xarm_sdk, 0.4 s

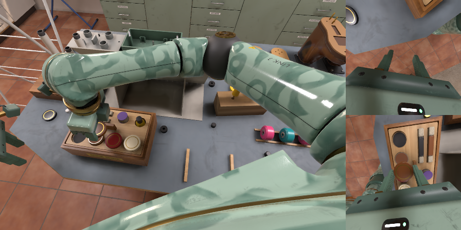R 397 108 150, 7 18 -98, 93 -38 -1, 50. L 421 339 108, -2 0 -100, -98 -18 2, 53. Base. Head -20 59. Camera 126 -23 571, 48 -18 -86, -34 -94 0
right.set_servo_cartesian([397.3, 107.6, 149.9, -179.7, -11.0, 67.8])
right.set_gripper_position(385)
left.set_servo_cartesian([420.7, 339.2, 107.7, 179.1, 0.1, -79.7])
left.set_gripper_position(410)
base.move(0.0, 0.0, 0.0)
head.move(-20.1, 59.0)

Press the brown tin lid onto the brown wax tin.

right.set_servo_cartesian([404.2, 146.5, 143.1, -180.0, -11.6, 75.6])
right.set_gripper_position(302)
left.set_servo_cartesian([420.4, 339.0, 107.8, 179.1, 0.1, -79.7])
head.move(-20.0, 59.0)
